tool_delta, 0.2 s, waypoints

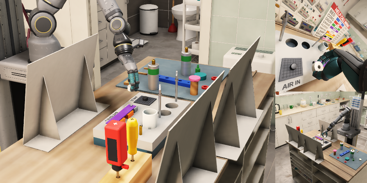R -26 556 1356, 1 100 1, 26 1 -97, 27, tips 13 19 104, 21 58 105, 5 58 105. Base. Camera 689, -1 39 92, 100 1 0

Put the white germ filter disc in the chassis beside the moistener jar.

R487569489500500488485t502517496i498491497m500492497
